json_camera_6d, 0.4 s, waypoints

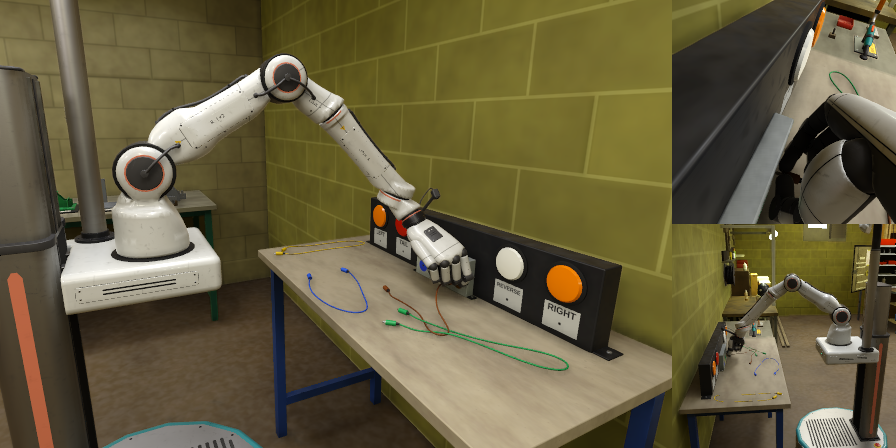R 318 161 1118, 30 85 43, 46 26 -85, 0, tips 22 53 154, 26 78 157, 9 64 89, -14 61 79, -32 60 72. Base. Camera 452, 1 -97 -24
{"arm": {"position": [0.318, 0.161, 1.118], "rotation": [0.835, -0.454, 0.311, 0.460, 0.264, -0.848], "gripper": 0.000, "thumb": [0.022, 0.053, 0.154], "index": [0.026, 0.078, 0.157], "middle": [0.009, 0.064, 0.089], "ring": [-0.014, 0.061, 0.079], "little": [-0.032, 0.060, 0.072]}, "base": [0.000, 0.000, 0.000]}

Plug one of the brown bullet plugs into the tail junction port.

{"arm": {"position": [0.311, 0.162, 1.114], "rotation": [0.836, -0.452, 0.312, 0.460, 0.267, -0.847], "gripper": 0.000, "thumb": [0.027, 0.069, 0.145], "index": [0.030, 0.060, 0.145], "middle": [0.009, 0.064, 0.089], "ring": [-0.014, 0.062, 0.079], "little": [-0.031, 0.060, 0.072]}, "base": [0.000, 0.001, 0.001]}
